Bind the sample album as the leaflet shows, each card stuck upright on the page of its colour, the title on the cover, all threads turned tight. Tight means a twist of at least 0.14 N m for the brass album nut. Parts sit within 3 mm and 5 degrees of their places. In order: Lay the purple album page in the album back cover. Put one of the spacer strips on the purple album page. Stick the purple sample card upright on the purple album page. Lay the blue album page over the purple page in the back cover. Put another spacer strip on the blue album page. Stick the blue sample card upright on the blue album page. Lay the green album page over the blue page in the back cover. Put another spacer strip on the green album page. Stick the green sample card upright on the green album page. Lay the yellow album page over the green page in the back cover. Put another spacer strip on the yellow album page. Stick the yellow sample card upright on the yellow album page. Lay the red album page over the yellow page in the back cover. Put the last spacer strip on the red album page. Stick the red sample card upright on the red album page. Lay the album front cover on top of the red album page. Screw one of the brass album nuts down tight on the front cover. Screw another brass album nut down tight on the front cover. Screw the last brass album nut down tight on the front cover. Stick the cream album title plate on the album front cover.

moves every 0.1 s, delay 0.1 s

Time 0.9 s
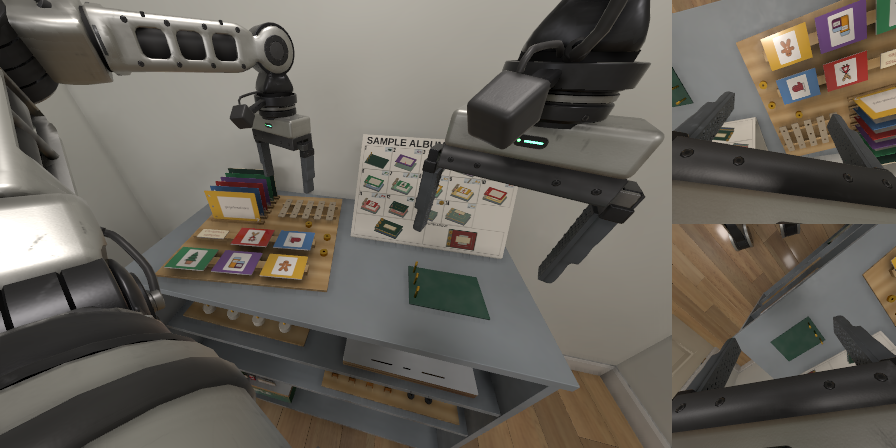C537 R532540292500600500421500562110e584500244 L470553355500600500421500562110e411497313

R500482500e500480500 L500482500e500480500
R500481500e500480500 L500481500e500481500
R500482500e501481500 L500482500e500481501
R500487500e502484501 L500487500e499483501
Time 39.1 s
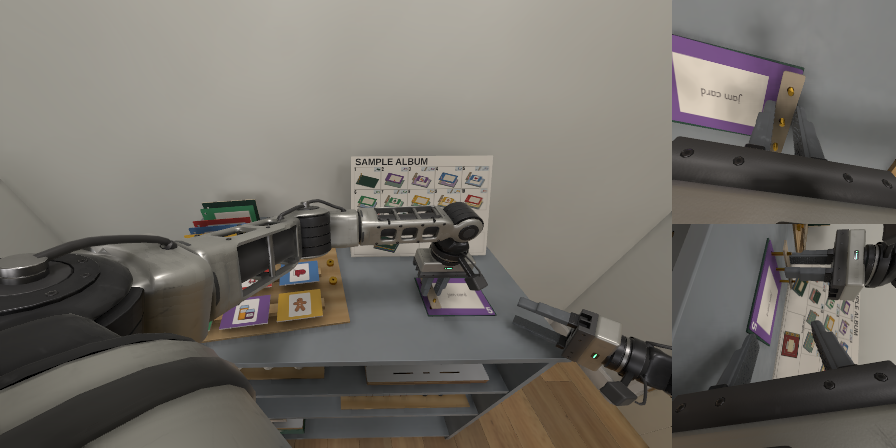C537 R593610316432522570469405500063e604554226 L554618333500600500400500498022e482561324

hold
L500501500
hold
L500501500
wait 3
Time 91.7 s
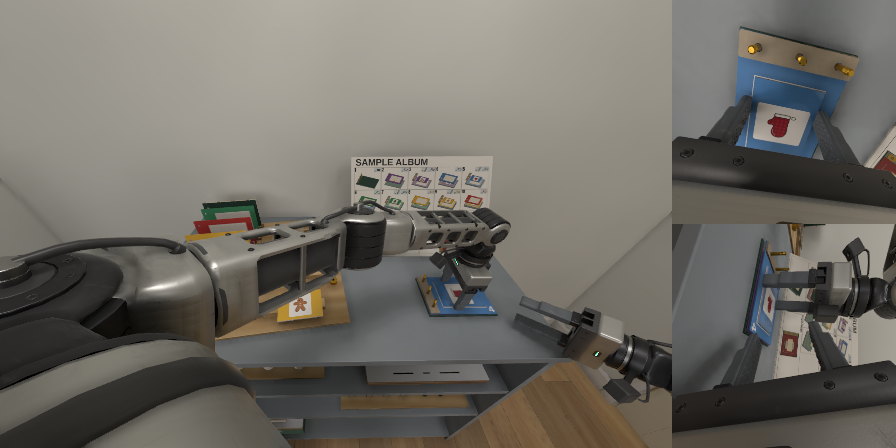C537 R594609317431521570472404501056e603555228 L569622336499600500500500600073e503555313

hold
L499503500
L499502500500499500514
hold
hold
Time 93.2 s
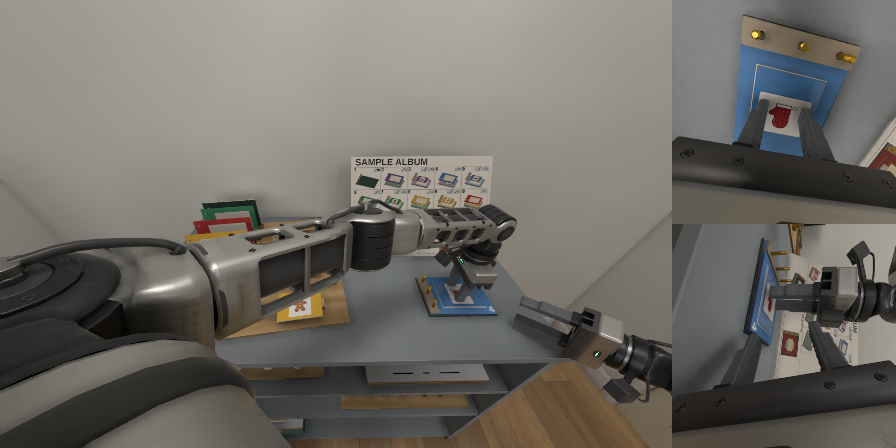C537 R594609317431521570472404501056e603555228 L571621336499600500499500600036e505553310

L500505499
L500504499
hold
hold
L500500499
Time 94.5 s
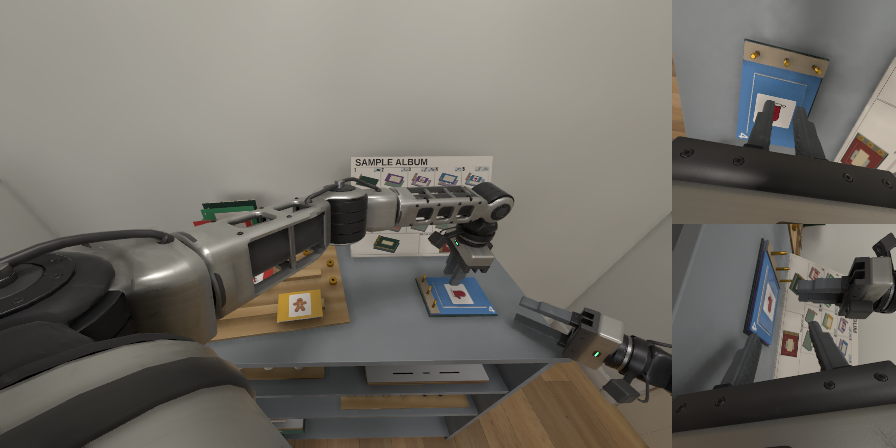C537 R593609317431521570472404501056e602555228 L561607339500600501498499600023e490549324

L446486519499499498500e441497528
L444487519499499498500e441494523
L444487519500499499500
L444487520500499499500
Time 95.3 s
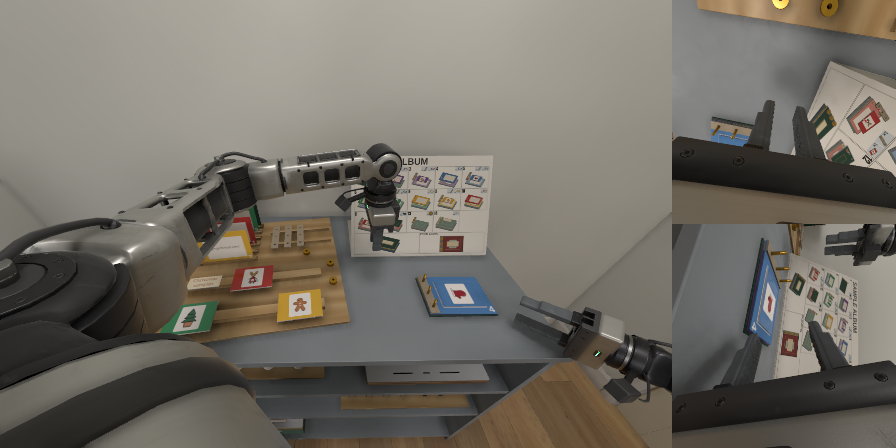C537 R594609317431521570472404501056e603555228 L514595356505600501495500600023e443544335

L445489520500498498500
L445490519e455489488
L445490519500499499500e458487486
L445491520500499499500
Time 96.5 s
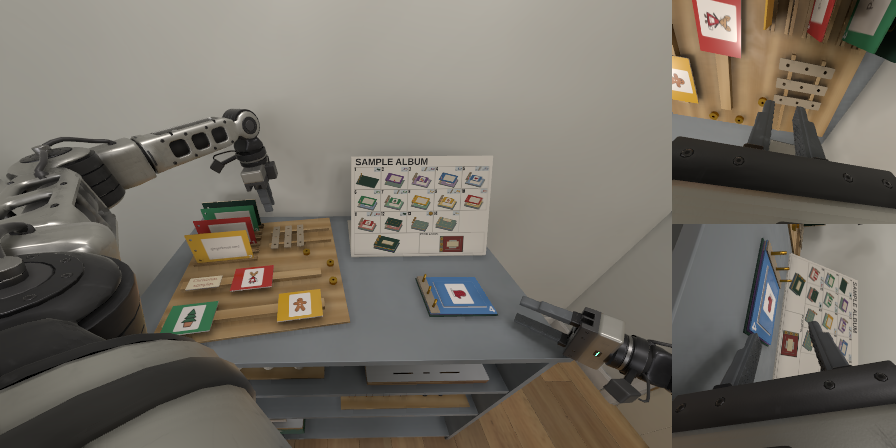C537 R594609317431521570472404501056e603555228 L443583381513599501490500599023e402534317

L445492520501499499500
L445492520501499499500
L446492520500499499500
L451493519500499499500
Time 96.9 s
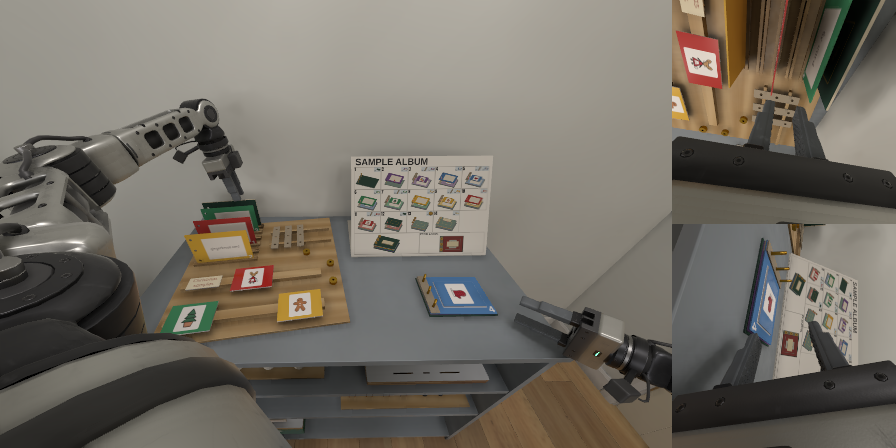C537 R594609317431521570472404501056e603555228 L420580390515599502488500599023e403534318

L457495517501499499500
L465501513501499499500
L478515508
L490523505500500500500
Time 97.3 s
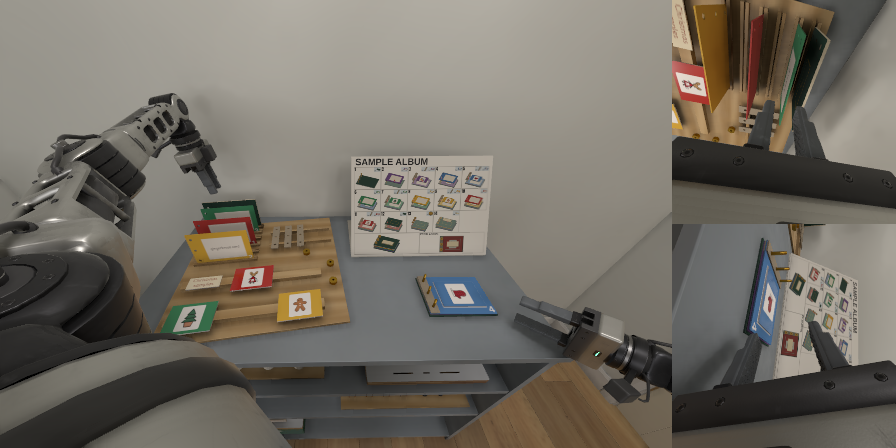C537 R594609317431521570472404501056e603555228 L405581395517598502487500599023e410534324

L496516503
hold
hold
hold
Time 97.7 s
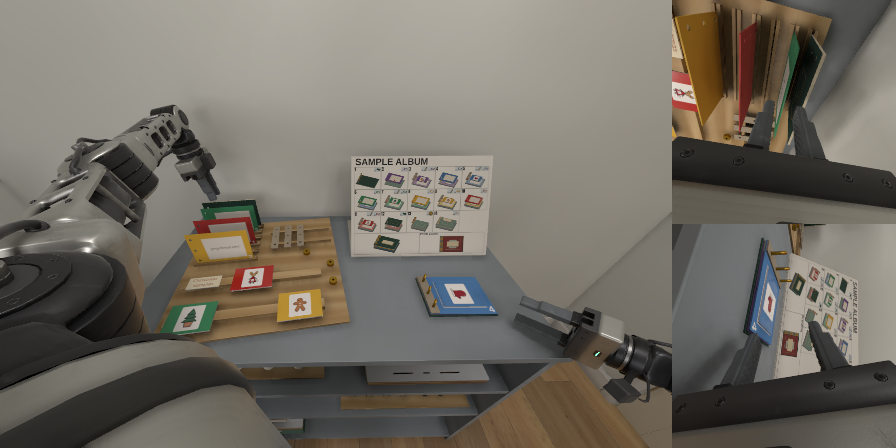C537 R594609317431521570472404501056e603555228 L404585396517598502487500599023e412535325

hold
L502503500
L505506500
L508512501500499500500
L510517502
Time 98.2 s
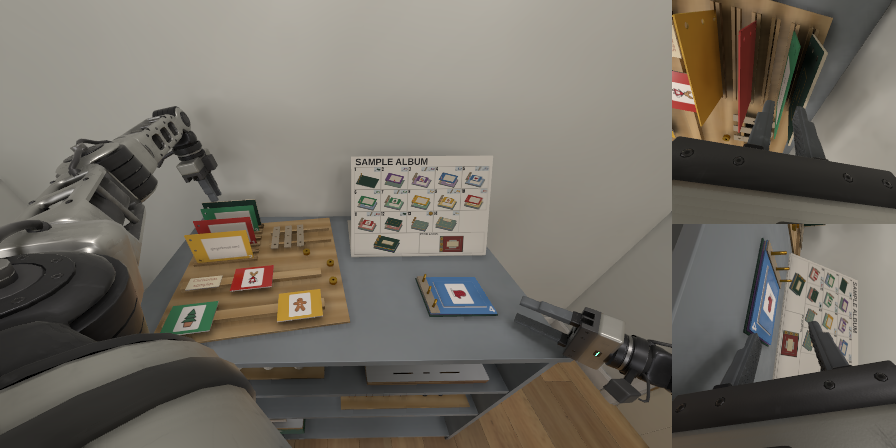C537 R594609317431521570472404501056e603555228 L405587396517599502487500599023e411536324

L510520502e500504500
L509521502
L505519501
L502517500
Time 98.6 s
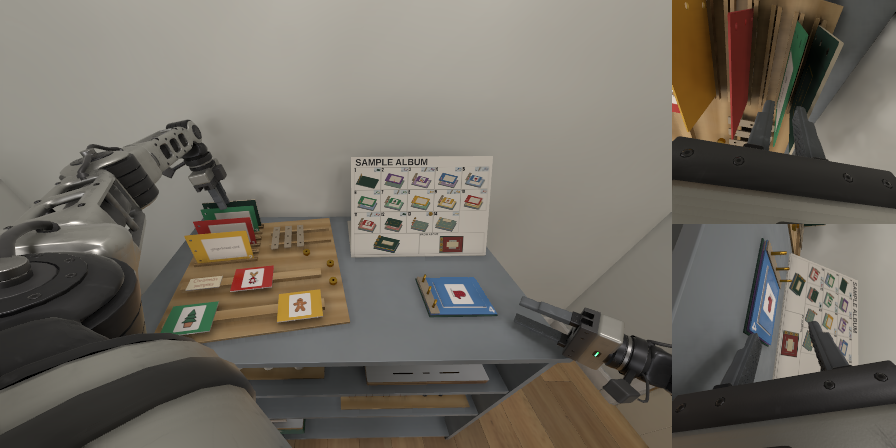C537 R593609317431521570472404501056e602555228 L409597397517599502486500599023e412539324

L500512500
L500508500
hold
L500501500
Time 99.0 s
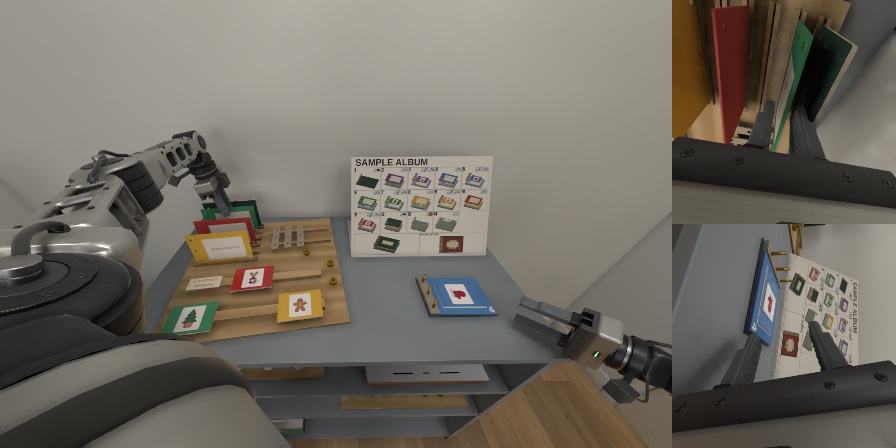C537 R593609317431521570472404501056e602555228 L409601397517599502486500599023e412541324

hold
L500500500500500500477
hold
hold
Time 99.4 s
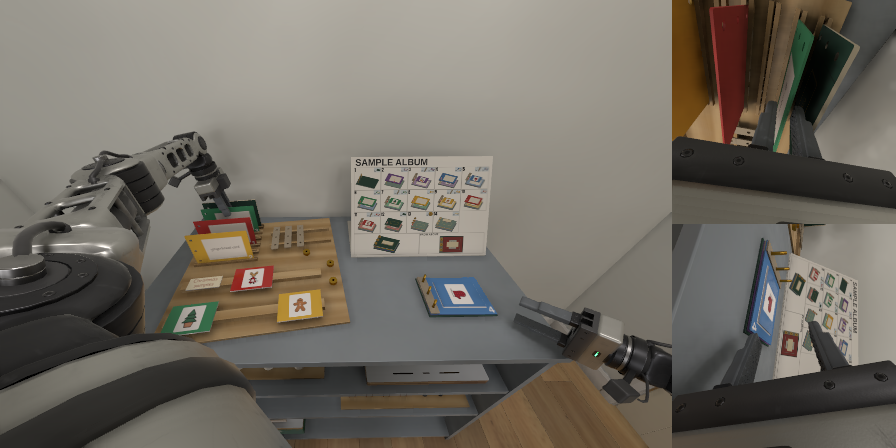C537 R594609317431521570472404501056e602555228 L409601397517598502486500599001e412541325

hold
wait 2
L500495501
L501490501
L505483501
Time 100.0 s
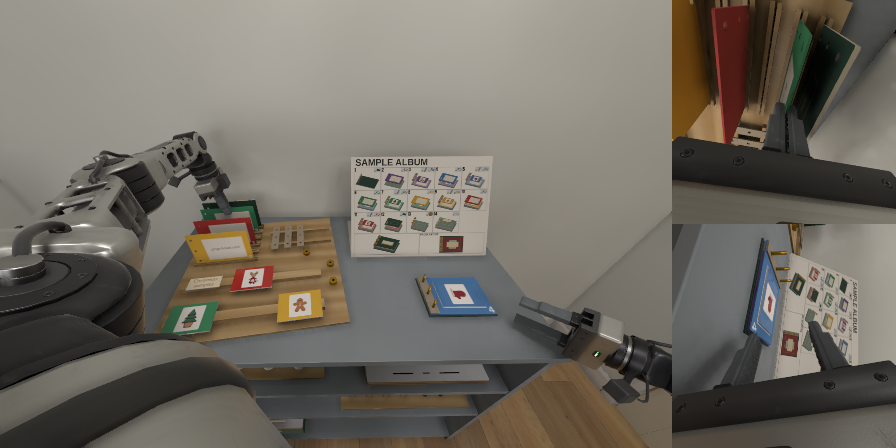C537 R594609317431521570472404501056e602555228 L409599396517599502486501599001e412540324

L512479502
L527480504
L543483507
L553486508
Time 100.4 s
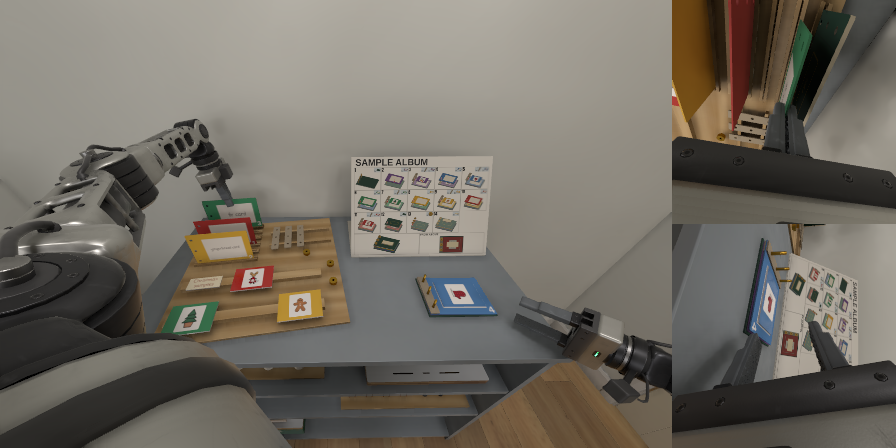C537 R594609317431521570472404501056e602555228 L418591398517599502486500599001e412538325

L556487507
L555487504
L554488500499500499500e516496510
L553489492497501498500
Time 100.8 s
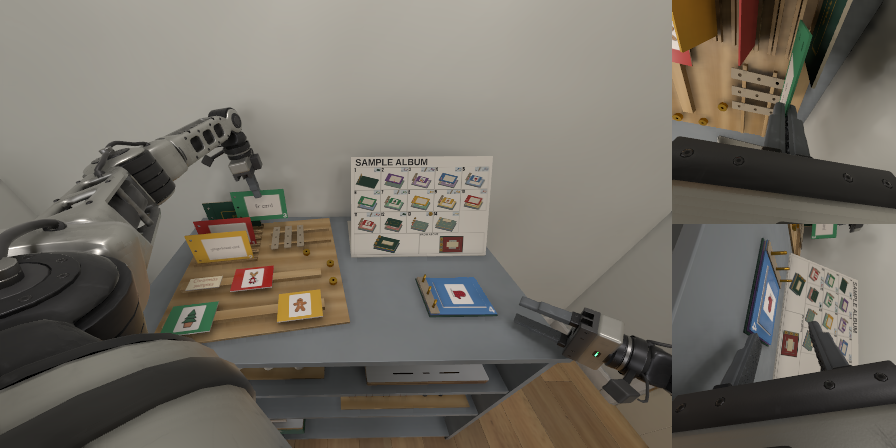C537 R594609317431521570472404501056e602555228 L444585400517598502486501599001e419537329

L551490483495501497500
L548491471493502496500
L546493463491502495500
L544493458490502495500
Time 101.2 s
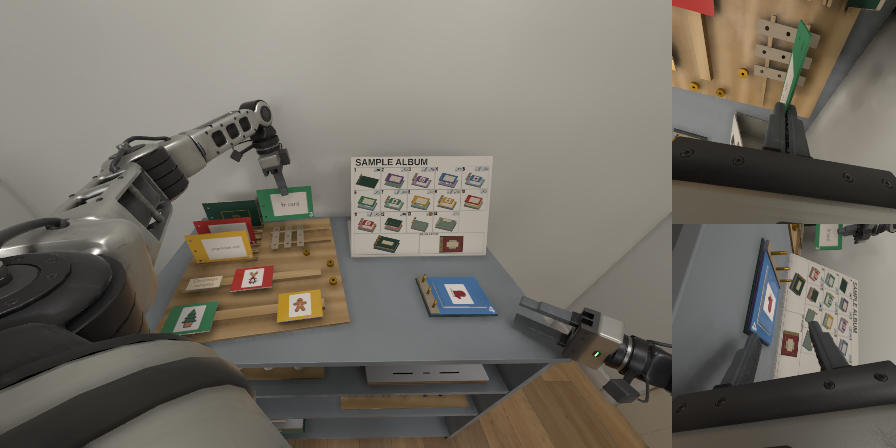C537 R594609317431521570472404501056e602555228 L464581389522597492488510599001e420538329

L544493456489503494500
L543493454489503494500
L543493454489502494500e500500500
L544493454490502494500
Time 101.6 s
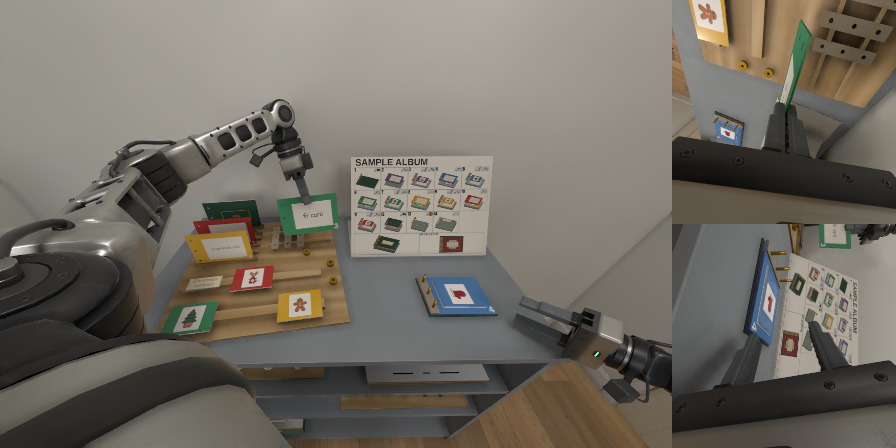C537 R594609317431521570472404501056e602555228 L481579372528594479493524597001e420539329

R500499500501500500466 L544492455490503494500
R497492498504499500500 L544492455489503494500
R492484496509497500500 L544492456489502494500
R485471493517493501500 L544492455489502494500
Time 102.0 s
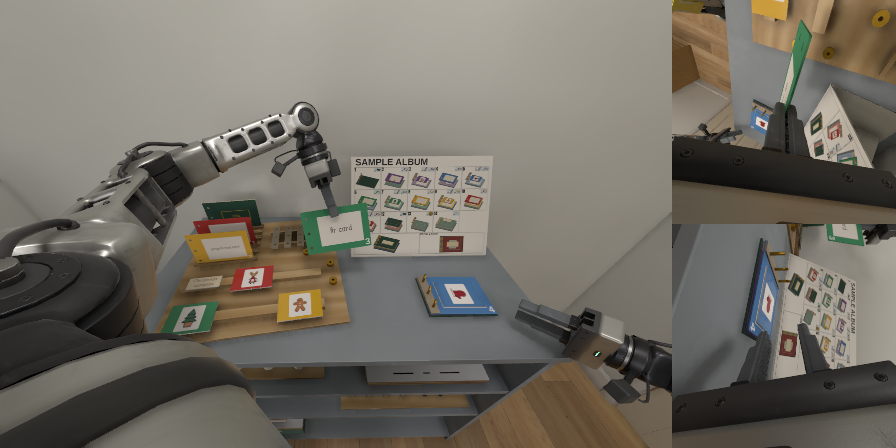C537 R592606316430516570472404494022e604554226 L502575351535586463499540592001e424541331

R478461489523491501500 L544492455490503494500
R471457485527490501500 L543493455490503494500e520506506
R467458483528489501500 L543492456490502494500e522506506
R464463481528489501500 L540492459490502495500e523507505
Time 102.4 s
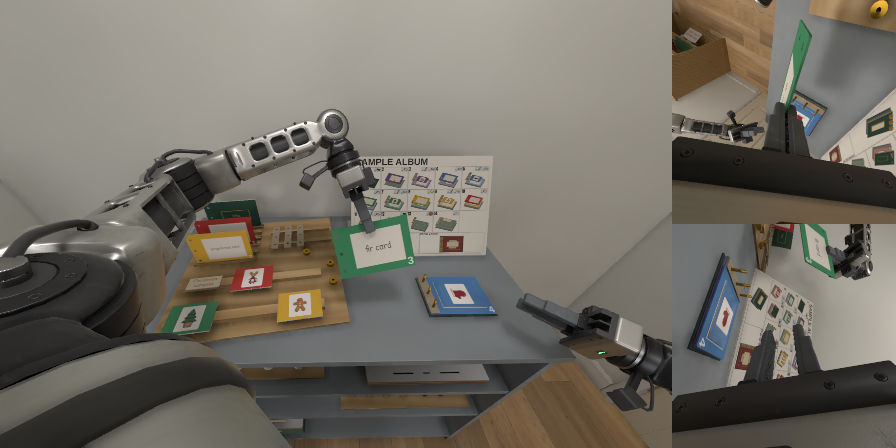C537 R581589310421491560476413456022e607552221 L520572332540576449506553585001e433544333

R463468479528489501500 L536493463491502495500
R465481480525490501500 L530494470493502496500
R469493483520492501500 L523496476494501497500
R479499491511495501500 L516497484496501498500
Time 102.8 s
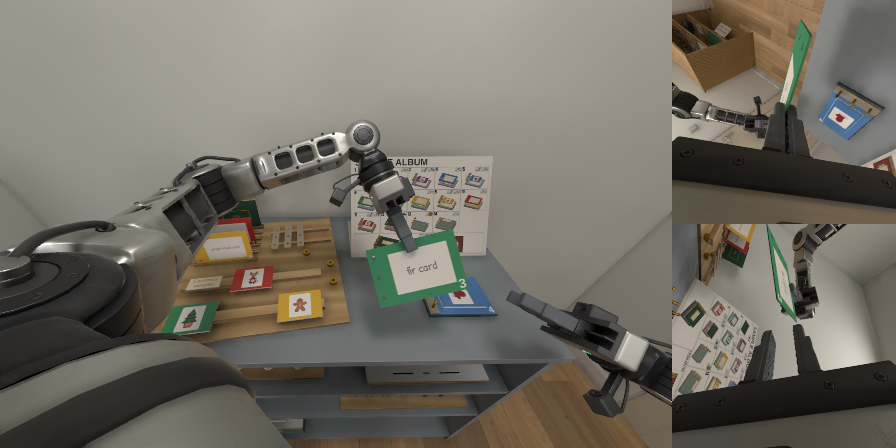C537 R566580302414472542485435426022e606556220 L533569318542568440512562578001e442548334

R488498499 L509498491
R488496505 L504498496499500499500
R483495508500500500500
R481494509e499496507
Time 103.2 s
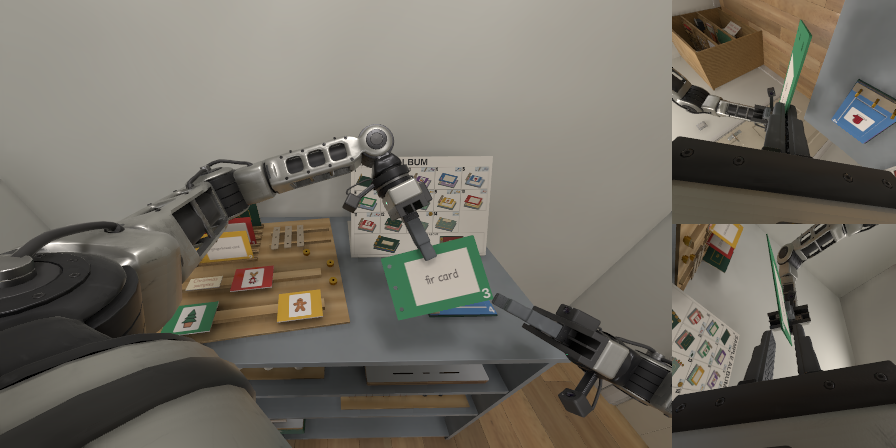C537 R561579303413470539487437423022e605556221 L536569315543566438513563577001e443549334

R482494508
R487495506
R492496505500500500478
R496498502
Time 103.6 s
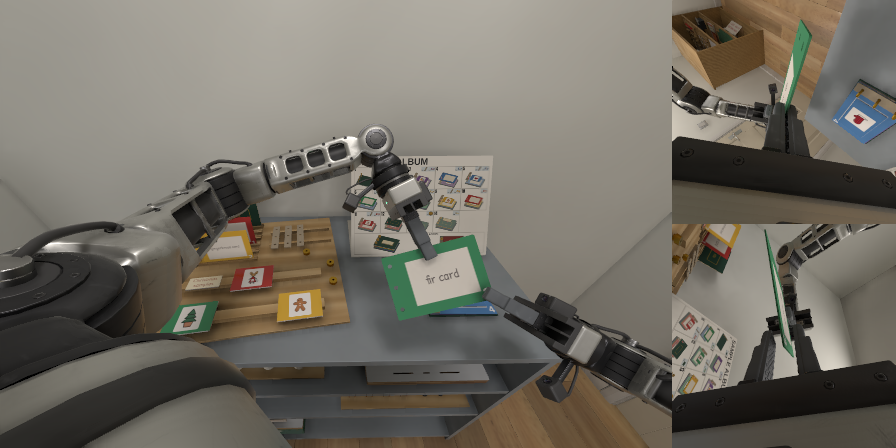C537 R554576306413470539487437423022e605555223 L536568315543566438513563576001e443548334

hold
hold
hold
hold
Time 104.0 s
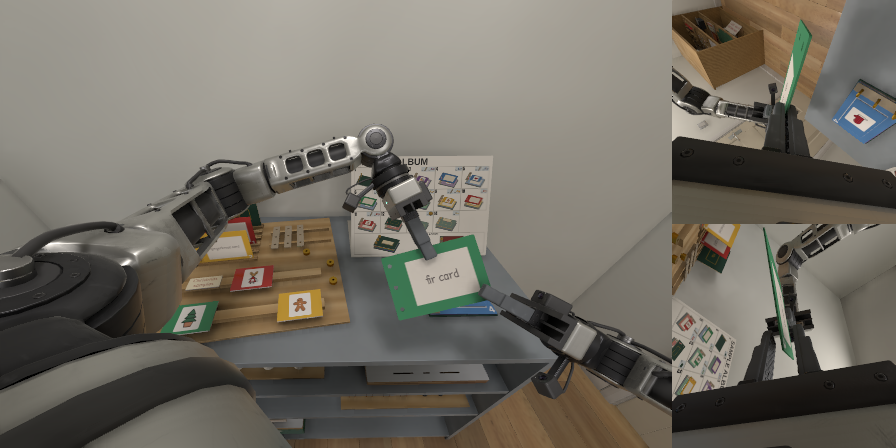C537 R553576306413470539487437423001e605555223 L536568315543566438513563576001e443548334

hold
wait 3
L500500500500500500529
hold
hold
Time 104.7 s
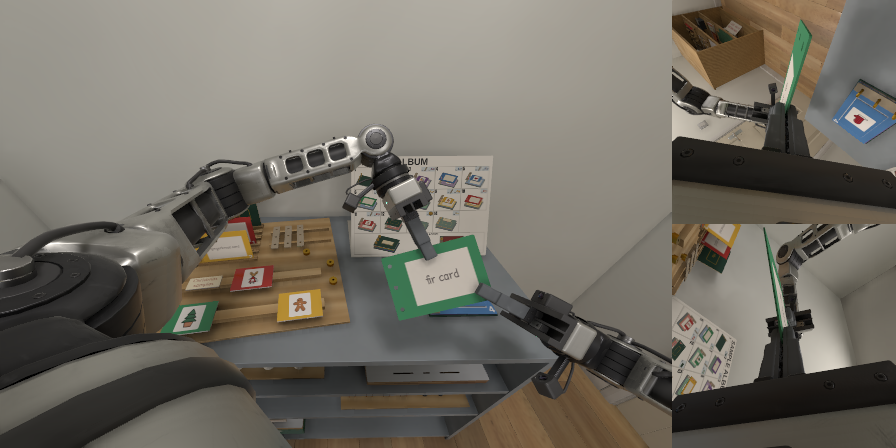C537 R554576306413470539487437423001e605555223 L536568315543566438513563576025e443549334

hold
L498499502
L494496505
R502502502498501500500 L490493509501500500500
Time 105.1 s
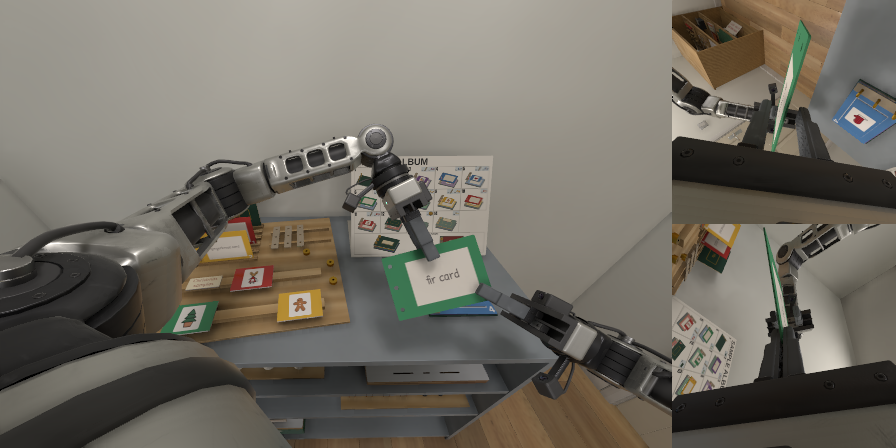C537 R554576306413470539487437423001e605555223 L535568316543566438513563576030e443548334

R507505505496502500500 L486490513502500501500
R515510509491503501500 L492495512507500505500
R523517515485505501500 L507507508514500510500e517485505
R531523519480507501500 L521518502519501513500
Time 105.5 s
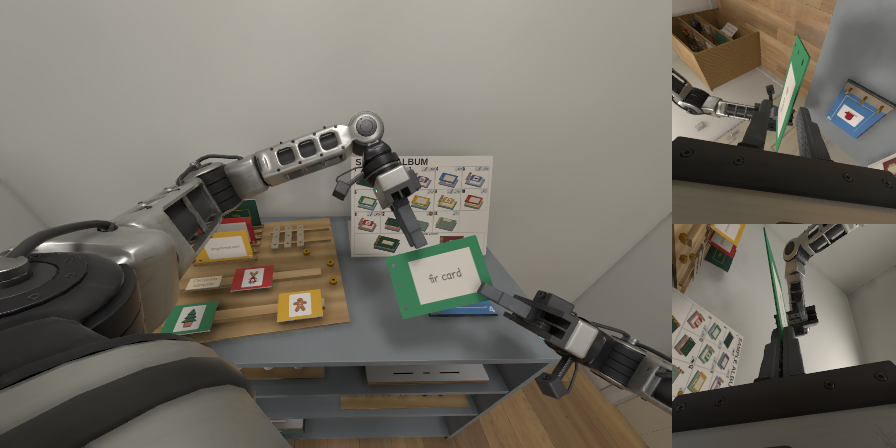C537 R558579309415473545485430430001e605555224 L532566321540572443510558581030e444544335

R535525521478508501500 L529525500522501515500
R535525522477508501500 L531531499522501515540
R535526522477508501500 L531536499521500514540
R535526521477508501500 L530540499519500513540
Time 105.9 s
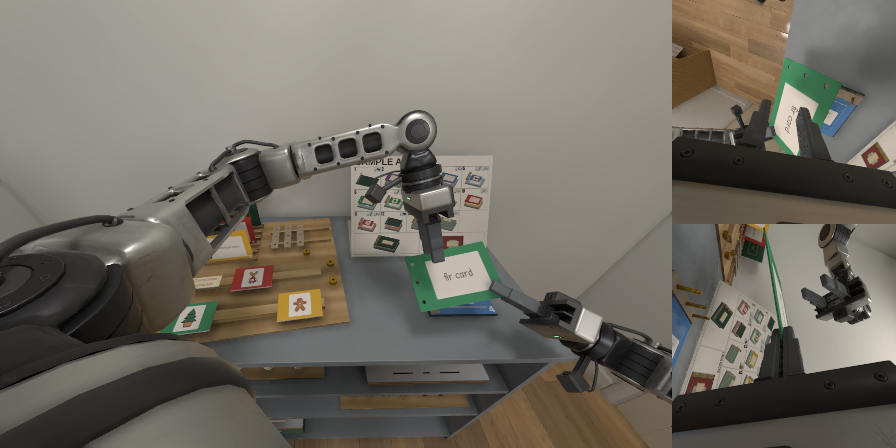C537 R574591319422492562479410462001e603555227 L545579321519594472501528596070e464540336

R534526520478507501500 L528542498518500512540
R530523518480507501500 L524539498516500510500
R525519514484506501500 L520533499512500508500
R518514510488504501500 L515524500509501506500e527501488
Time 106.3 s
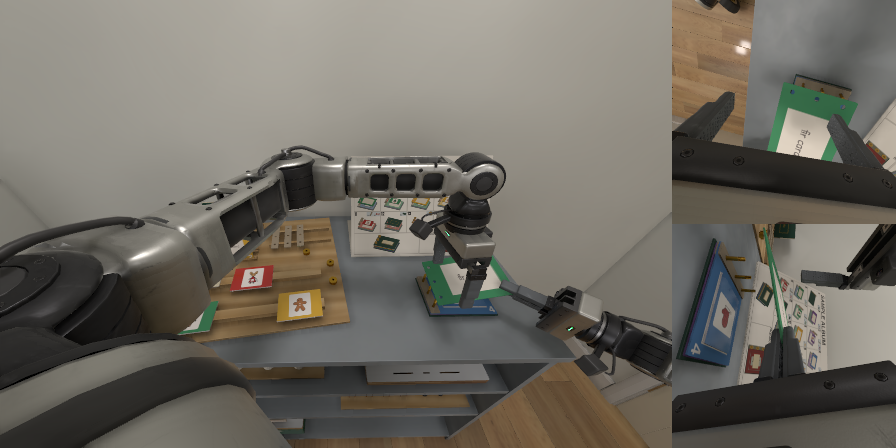C537 R586600326427508568479403489001e597557235 L555594320505600492498508600110e482542330

R511510507492503500500 L509515500506501504500
R506504504496502500500 L505508500
R503502501 L502504499501499500500
hold
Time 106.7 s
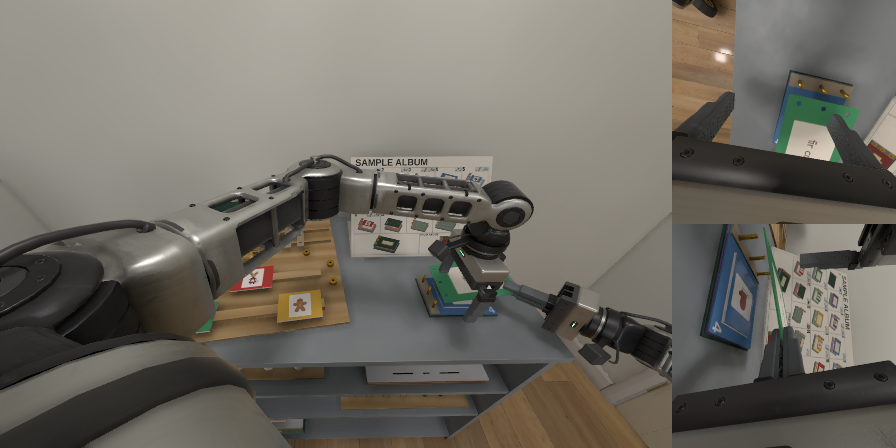C537 R591604328430515570479402500001e593560239 L558601320500600500499500600110e487543328

hold
hold
R498500500
R496501500
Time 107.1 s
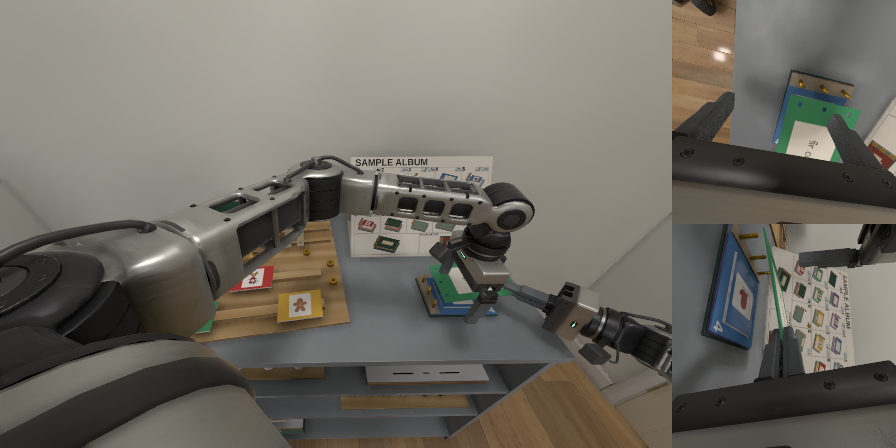C537 R590604328430515570479402500001e593560239 L558601320500600500498500600110e487543328

R493502500
R489504501
R489504500500499499500
R492505500
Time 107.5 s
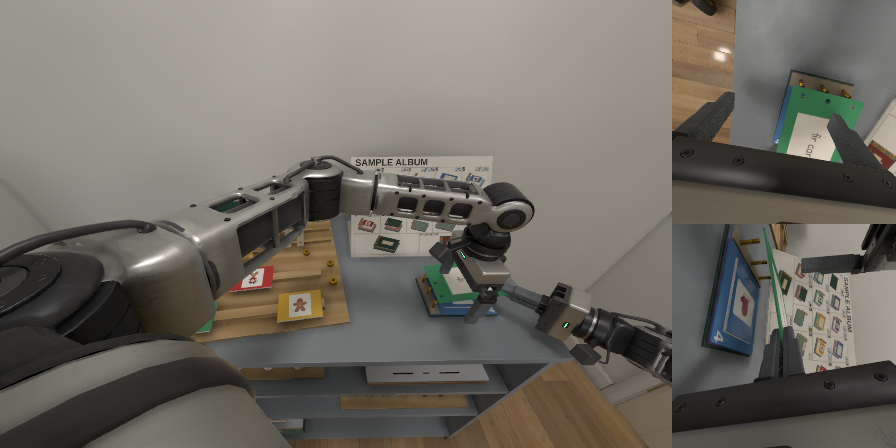C537 R586605328430515569479402499001e595559237 L558601320500600500498500600110e487543328

R496505500
R498506500
R500506500
R500506500
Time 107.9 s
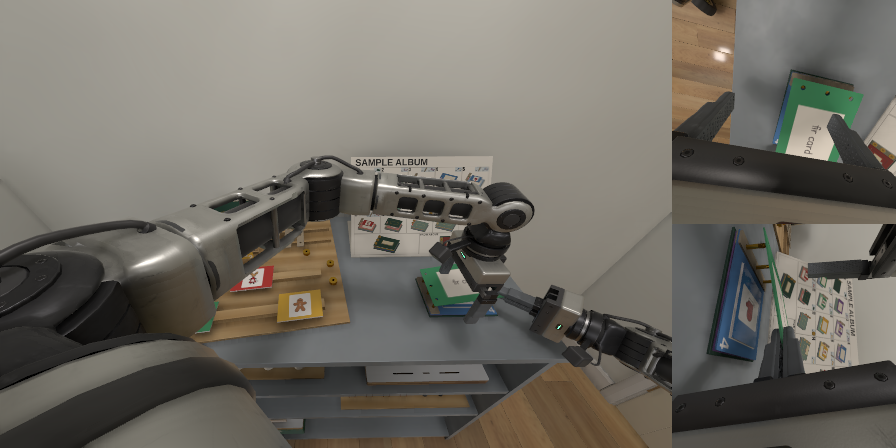C537 R585608328429515569478402499001e593561238 L558601320500600500498500600110e487543328

R500507500
R500507500
R500507500
R500505500
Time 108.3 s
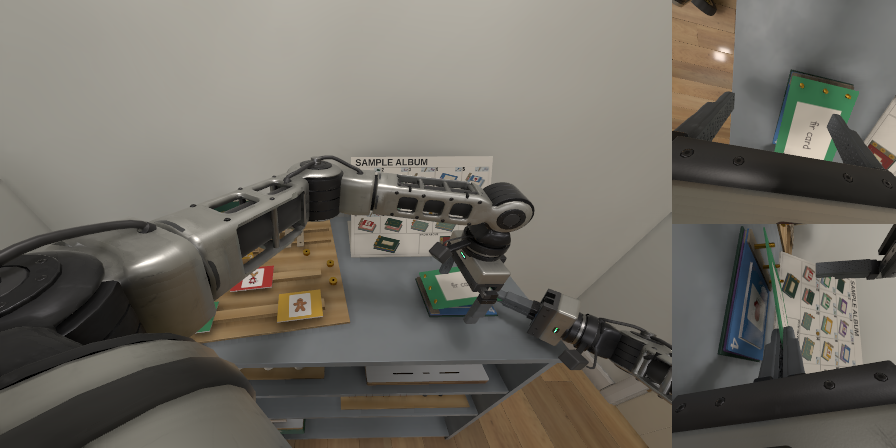C537 R585611328429515569478402499001e589564240 L558601320500600500498500600110e487543328

hold
hold
hold
R500500501 L495499504500498500460
R500500501500500499500 L489498509500495500460
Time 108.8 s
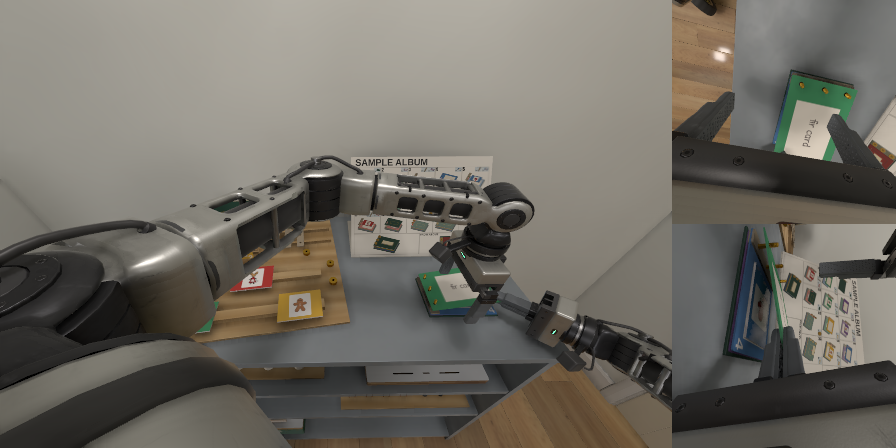C537 R585611328429515569478402499001e588565241 L558600320500600500497500600095e486543328

R499501500500500497500 L479497516500490500460
R499501499500500496500 L469496523500485500470
R499501500 L461495530500480500500
R500501500500500498540 L455494534500477500500e456496513
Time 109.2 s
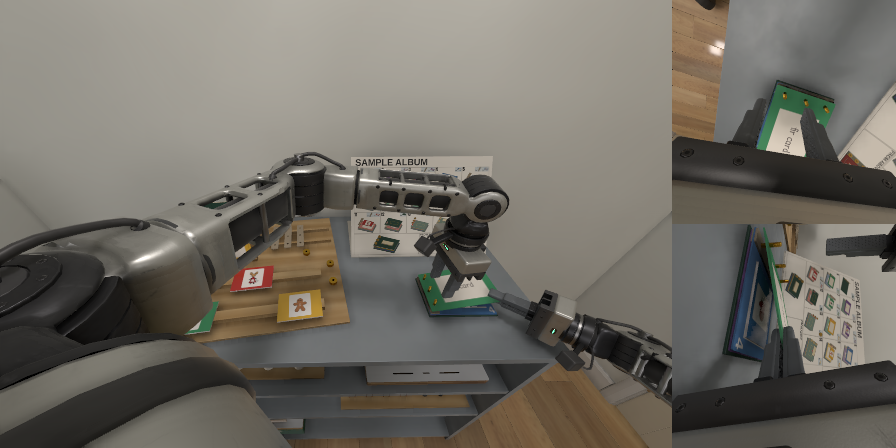C537 R585612328430518569474403499001e591563239 L548599328500600500481500598040e473542333

R500501500500500499540 L453494536500476500500e454492511
R500500500500500500540 L453494536500477500500
L453496535500477501500
L453497535500476501500
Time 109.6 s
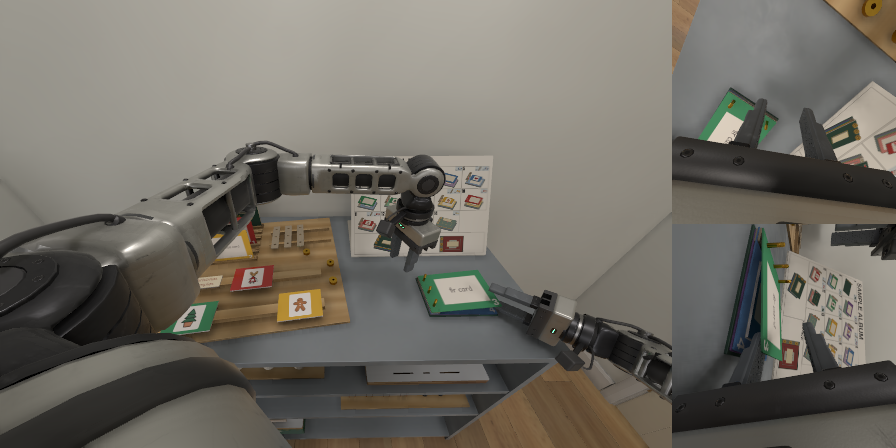C537 R585611328430519569474404499050e592562239 L526596345500600500445500584040e454539336

L453499535500476500500
L453500536500477500500
R502500499 L453502536500477500500
R504500498 L453503536500476500500e470497494
